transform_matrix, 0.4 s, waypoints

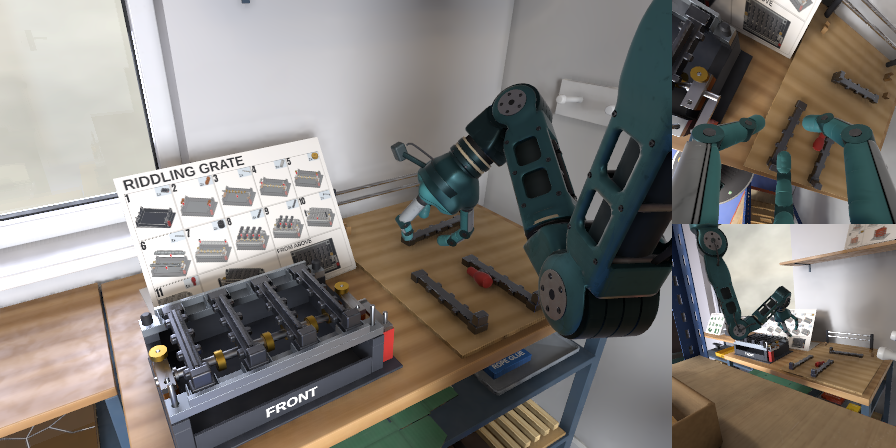R 443 54 193, 45 9 -89, 28 -96 5, 51, tips 0 -34 153, 29 17 152, -29 17 152. Base. Camera -205 324 562, 87 -15 -46, -18 -98 -1
matrix: 0.844 0.283 0.455 0.443 0.275 -0.958 0.086 0.054 0.460 0.053 -0.887 0.193; gripper: 0.051; thumb: 0.000 -0.034 0.153; index: 0.029 0.017 0.152; middle: -0.029 0.017 0.152
base: 0.000 0.000 0.000

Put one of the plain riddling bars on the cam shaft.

matrix: 0.920 0.267 0.287 0.463 0.280 -0.960 -0.004 -0.008 0.274 0.084 -0.958 0.121; gripper: 0.052
